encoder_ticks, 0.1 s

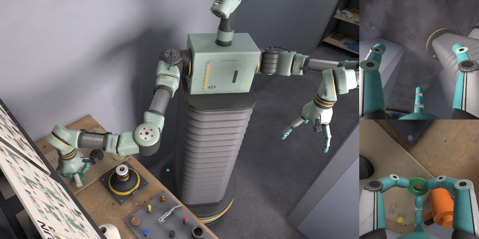R joints 75 14 88 87 67 116 80, 364 -612 38, 0 0 -100, 78 -62 0, 39, tips 0 -30 133, 23 12 132, -23 13 132. L joints 109 51 -86 118 -114 126 -65, 404 239 262, 0 0 -100, 0 -100 0, 142, tips 0 82 147, 71 -41 147, -71 -41 147. Torso joints 384. Base. Camera 974 -329 929, -71 13 -69, 12 99 5
2901,2204,3049,3033,2805,3369,2962,39,0,-30,133,23,12,132,-23,13,132,3292,2632,1071,3394,745,3481,1308,142,0,82,147,71,-41,147,-71,-41,147,384,0,0,2048

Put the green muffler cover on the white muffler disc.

2962,2109,3035,3161,2727,3385,2917,24,0,-29,133,18,10,131,-19,11,130,3292,2632,1071,3393,745,3480,1308,142,0,82,147,71,-41,147,-71,-41,147,384,0,0,2048
